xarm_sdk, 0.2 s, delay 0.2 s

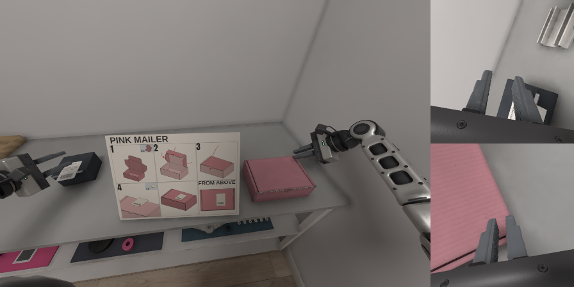R 575 -242 124, 26 55 -79, 93 6 35, 12. L 354 584 175, 94 0 -35, -34 -26 -90, 29. Base. Head 10 42. Camera 122 15 543, 73 13 -67, 17 -98 0
right.set_servo_cartesian([575.2, -241.9, 123.9, 155.9, -30.0, 106.6])
right.set_gripper_position(91)
left.set_servo_cartesian([353.9, 584.0, 175.1, -111.3, -14.3, -84.5])
left.set_gripper_position(224)
base.move(0.0, 0.0, 0.0)
head.move(10.1, 42.0)

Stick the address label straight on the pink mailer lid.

right.set_servo_cartesian([575.2, -241.9, 123.8, 155.9, -30.0, 106.6])
left.set_servo_cartesian([300.8, 633.4, 106.7, -110.5, -9.8, -86.6])
head.move(9.9, 41.9)
